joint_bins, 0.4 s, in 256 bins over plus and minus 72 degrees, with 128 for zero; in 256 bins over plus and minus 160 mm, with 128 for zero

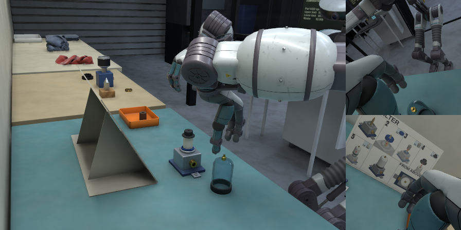R joints 121 42 -68 116 62 -90 59, 733 -79 995, 1 0 -100, 99 17 1, 47, tips 22 25 153, 34 92 155, 9 91 155. L joints 148 53 -112 86 139 -95 -103, 703 314 949, 1 0 -100, 68 73 0, 73, tips 21 -11 153, 34 -105 154, 9 -105 154. Torso joints 282. Camera 966 1044 1293, -15 -93 -34, -99 15 4

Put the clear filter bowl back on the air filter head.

128 128 128 128 128 128 128 101 128 128 128 128 128 128 128 128 128 121 129 128 130 124 134 125 137 128 126 128 128 132 128 128 131 128 128
